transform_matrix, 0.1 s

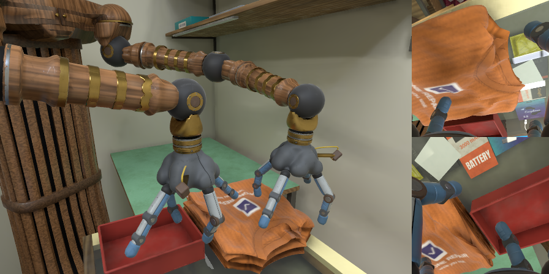R 685 -152 1026, 0 0 -100, -95 30 0, 80, tips 0 -50 179, 146 0 158, 0 50 179, -146 0 157. L 847 79 1000, -9 0 -100, 98 -18 -9, 160, tips 0 90 179, 146 0 157, 0 -90 179, -146 0 157. Base. Camera 969 -572 1377, -48 83 -28, 87 49 -3
right matrix: -0.297 -0.955 -0.002 0.685 -0.955 0.297 0.002 -0.152 -0.001 0.002 -1.000 1.026; gripper: 0.080; thumb: 0.000 -0.050 0.179; index: 0.146 0.000 0.158; middle: 0.000 0.050 0.179; ring: -0.146 0.000 0.157
left matrix: 0.175 0.980 -0.091 0.847 0.984 -0.176 0.000 0.079 -0.016 -0.090 -0.996 1.000; gripper: 0.160; thumb: 0.000 0.090 0.179; index: 0.146 0.000 0.157; middle: 0.000 -0.090 0.179; ring: -0.146 0.000 0.157
base: 0.000 0.000 0.000

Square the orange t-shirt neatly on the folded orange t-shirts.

right matrix: -0.297 -0.955 -0.003 0.685 -0.955 0.297 0.001 -0.152 0.001 0.003 -1.000 1.026
left matrix: 0.175 0.977 -0.118 0.841 0.984 -0.176 0.006 0.079 -0.015 -0.117 -0.993 1.000; ring: -0.147 0.000 0.157
